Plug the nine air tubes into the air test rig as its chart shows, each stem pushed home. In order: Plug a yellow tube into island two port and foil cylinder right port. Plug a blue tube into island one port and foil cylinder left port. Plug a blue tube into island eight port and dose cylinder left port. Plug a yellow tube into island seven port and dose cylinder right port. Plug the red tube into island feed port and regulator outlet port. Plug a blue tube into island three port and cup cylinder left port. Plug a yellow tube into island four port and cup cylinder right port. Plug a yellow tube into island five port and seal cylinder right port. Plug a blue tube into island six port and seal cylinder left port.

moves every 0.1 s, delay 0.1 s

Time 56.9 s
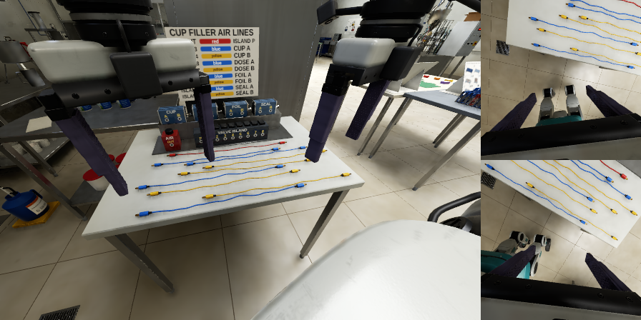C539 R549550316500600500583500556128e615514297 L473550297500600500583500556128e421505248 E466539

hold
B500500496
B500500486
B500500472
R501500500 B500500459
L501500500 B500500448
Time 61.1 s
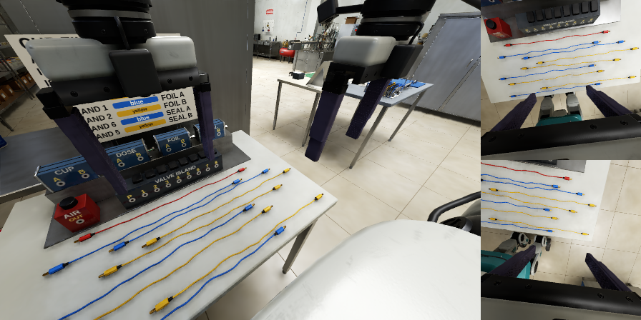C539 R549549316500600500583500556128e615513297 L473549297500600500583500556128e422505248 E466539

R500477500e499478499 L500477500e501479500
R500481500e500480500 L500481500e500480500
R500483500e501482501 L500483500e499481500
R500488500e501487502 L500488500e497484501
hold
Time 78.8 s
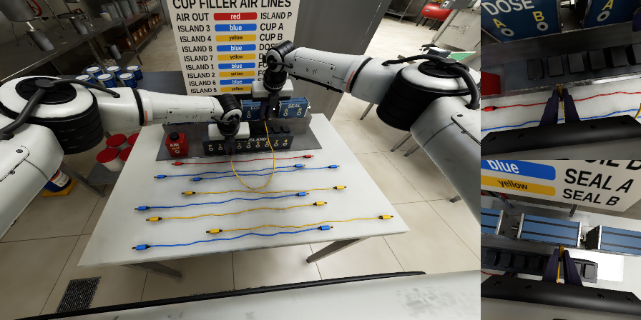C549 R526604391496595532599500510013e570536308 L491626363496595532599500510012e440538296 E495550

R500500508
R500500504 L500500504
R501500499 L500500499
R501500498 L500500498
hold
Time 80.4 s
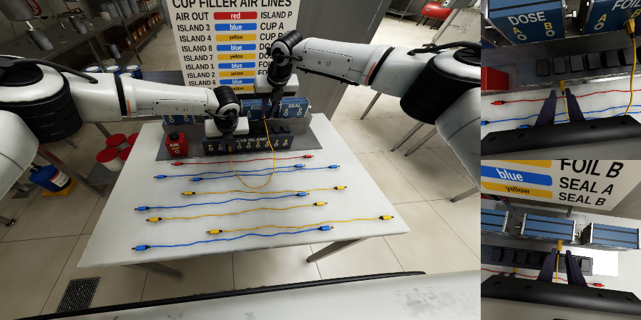C550 R530598385499594535600500503024e582530305 L489617358494594534598500518023e435529295 E495550

R528509482500517500500e523497493 L489494491500482500500
R529511481500517500500e522500493 L487493490500482500500
R529511481499517500500e520501493 L487493490499482500500
R529511481499518500500 L487495491499482501500
R529512482499518500500 L487496490500482501500
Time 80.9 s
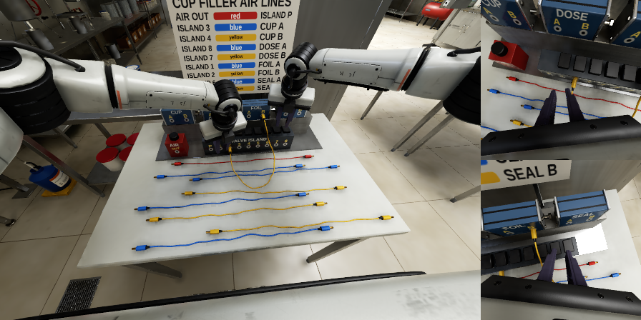C550 R546604374510594533596501470024e594529300 L482614353483594530586500550023e434526294 E495550

R529512482499517500500 L487498489500482500500
R528511482500517500500 L487499489500482500500
R528511484500517499500 L487500490500482500500
R529511485499517500500 L487501489499482500500
R529511485499518500500 L487503489499482500500
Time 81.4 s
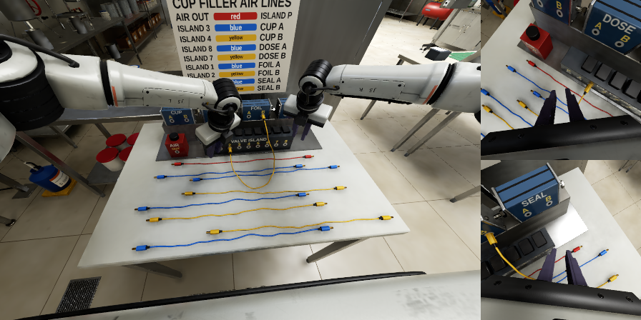C550 R562610365520594528580500440024e603531296 L475613347474594522564499577023e433525293 E495550

R528511485500518500500 L487505489500482500500
R527511486500517500500 L488506489500482500500e500500500
R528511487499517500500 L488508489500482500500
R528511487499517500500 L488509489500482500500
R527511488500517500500 L488510489499482500500
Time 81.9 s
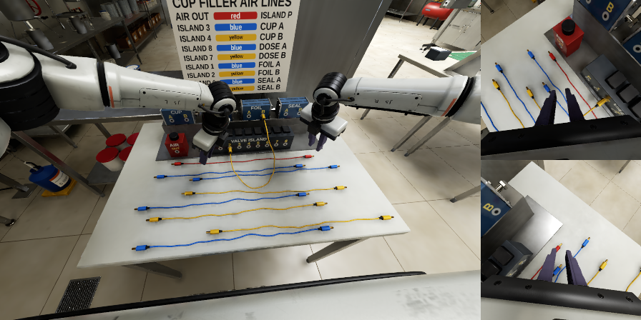C550 R578616357528594519556500417024e610534291 L468616341468594512533499594023e432525293 E495550

R527510488500518499500 L488510489499482500500
R527510488500518499500 L489511489500482500500
R525510489500516500500 L489510490500483501500
R522509490500514500500e506502495 L490508491500485501500
R516507492500510500500e504498496 L493506493500489500500
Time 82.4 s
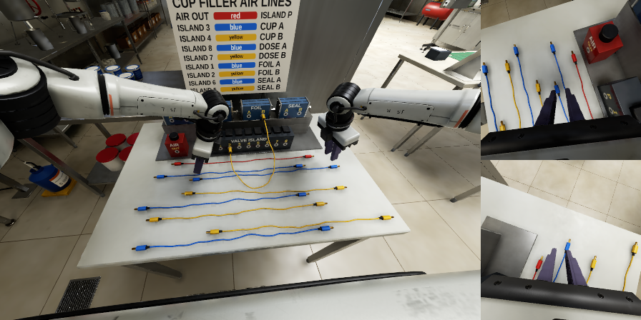C550 R593622351533594509526500403024e615536288 L462621335466594500499500600023e429529293 E495550

R510504496500507500500e503499497 L495505495500493500500
R505502498e502501498
R502501499e501501499 L500500500500499500500
hold
hold
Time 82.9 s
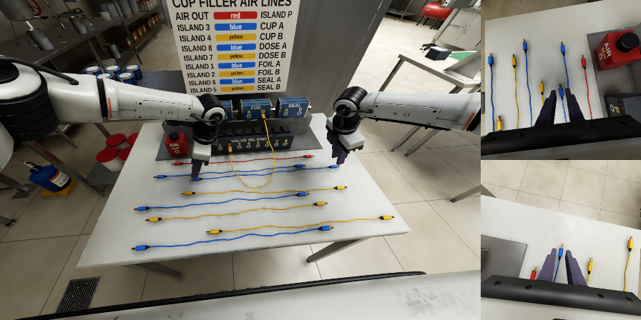C550 R597623349534594506517500401024e615536287 L460623333466594497490500599023e429529293 E495550

L500500500
hold
hold
R500509500500503500500 L500509499
R500518499500504500500 L500516499
R500520499500503500500 L500518500
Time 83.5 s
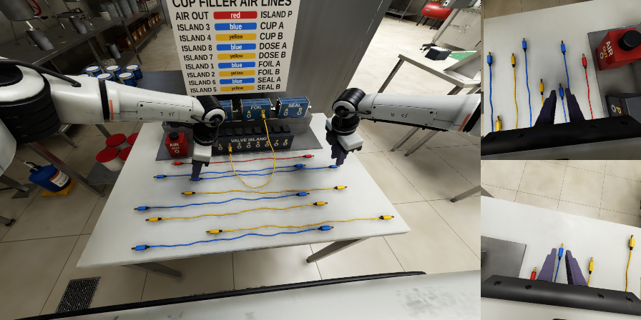C550 R596627349534594505514500401024e614537288 L460626333466594497490500599023e429531294 E495550

R500517500500502500500 L500517500
R499514500 L500514500
R500512500 L500512500
R501507500 L500507500
hold
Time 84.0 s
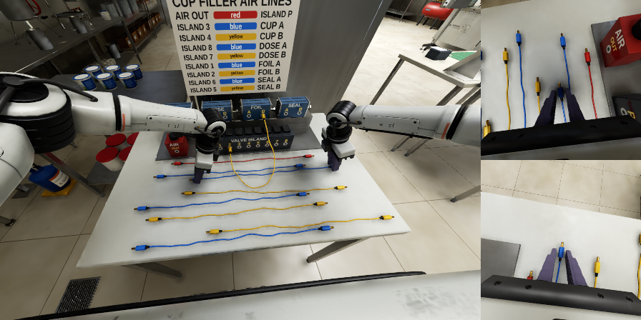C550 R596634349534594504512500401024e613541289 L460633333466594496490500599023e430536294 E495550

hold
R499500500500500500476 L500500500500499499476
hold
L500500500500500500500
hold
hold
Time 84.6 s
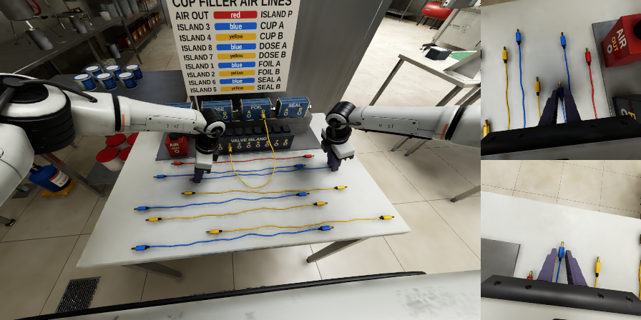C550 R596634349534594504512500401018e613541289 L460633333466594496489500599012e430536294 E495550

hold
hold
hold
R498488495500496500500 L503489496500504500500
R496477490501492501500 L505477491500509500500
R493471487501488501500 L507471487500513500500
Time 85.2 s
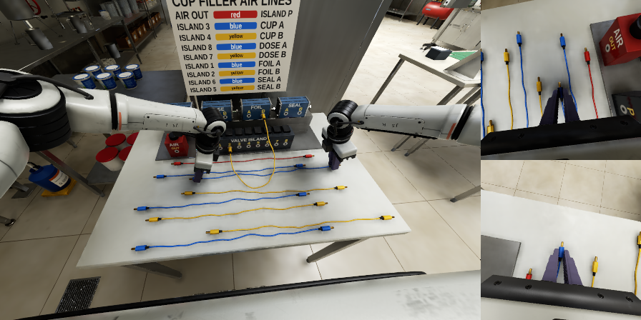C550 R595629346533594507518501402013e616538286 L462628331466594499496500600012e428532293 E495550

R488471487500484501500 L508471486499516500500e495474496
R483474494500484501500 L507474491499516500500
R481478500500486501500 L505478497499514500500
R484483503500489501500 L503483500500511500500
R489489503500492501500 L502489501500507500500
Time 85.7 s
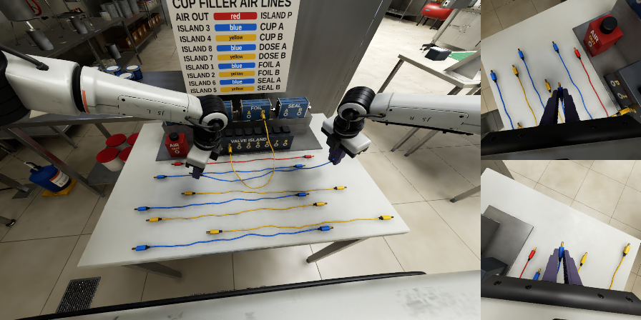C550 R587616344528595517544503410013e620533282 L465615327467594508524500597012e425521291 E495550

R494495501 L501495500500504501500
L501498500
L500500500500500500500
L500500500
R499498500500499500500 L500499500
